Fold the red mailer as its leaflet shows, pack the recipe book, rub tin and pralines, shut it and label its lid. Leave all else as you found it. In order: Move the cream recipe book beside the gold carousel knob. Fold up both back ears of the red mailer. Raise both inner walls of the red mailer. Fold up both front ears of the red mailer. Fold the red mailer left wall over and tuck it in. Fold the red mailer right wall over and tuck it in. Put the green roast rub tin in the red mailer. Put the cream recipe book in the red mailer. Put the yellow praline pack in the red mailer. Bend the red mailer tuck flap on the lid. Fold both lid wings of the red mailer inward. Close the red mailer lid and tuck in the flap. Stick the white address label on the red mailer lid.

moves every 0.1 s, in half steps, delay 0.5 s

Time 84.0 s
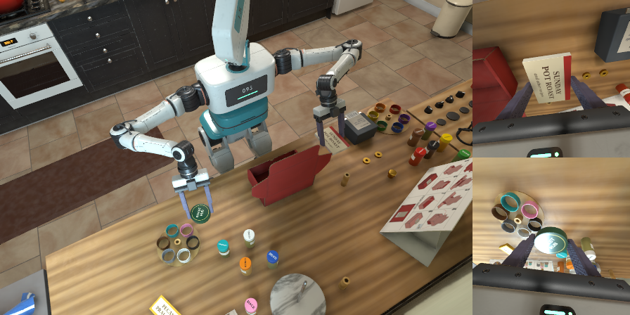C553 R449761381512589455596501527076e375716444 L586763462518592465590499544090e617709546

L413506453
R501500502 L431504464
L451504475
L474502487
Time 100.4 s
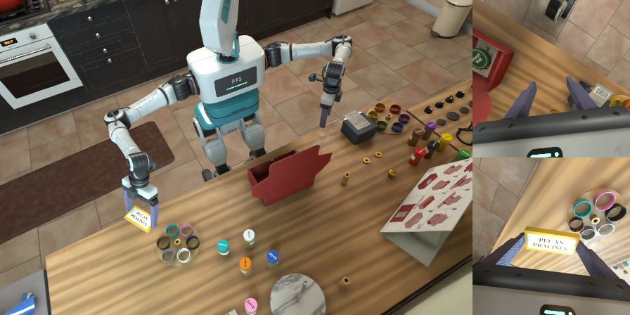C553 R395761377481592467587500450118e366714460 L582751484502600500542500591072e606705552

R616502540502470499500
R614502546500470498500
R613504550500472500500
R613504550500472500500e555488469
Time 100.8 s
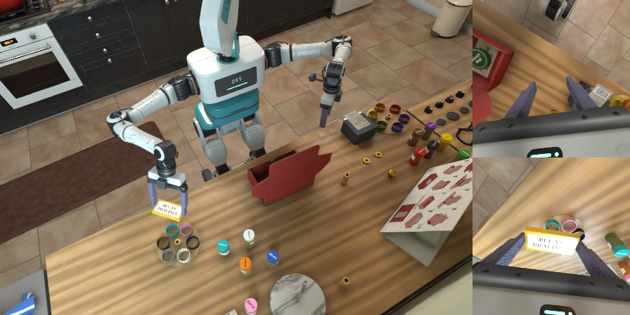C553 R421761385488592464595500470118e370712456 L582751484502600500542500591072e606705552

R611506551500472498500e559484472
R611506551500472498500
R610506553500472500500
R610506553500472498500
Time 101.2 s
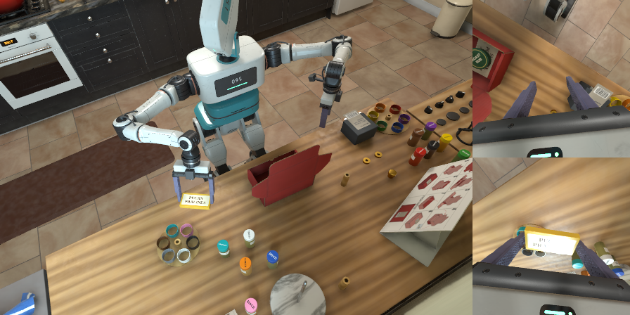C553 R446762395497593462600500492118e379711449 L582751484502600500542500591072e606705552

R610506553500472498500
R611504551500472500500
R611504551500474500500
R610506553500476498500
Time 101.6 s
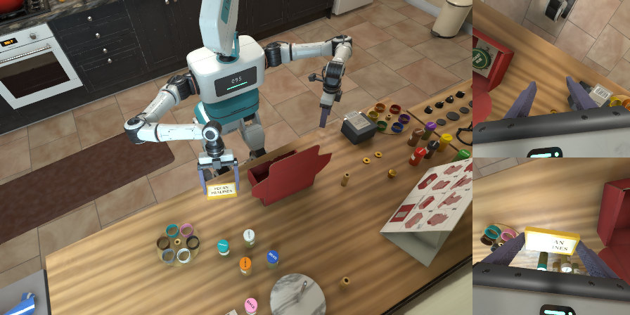C553 R471763406504593462599501513118e392708442 L582751484502600500542500591072e606705552

R610506553500484498500
R609506551
R603504549
R592504544
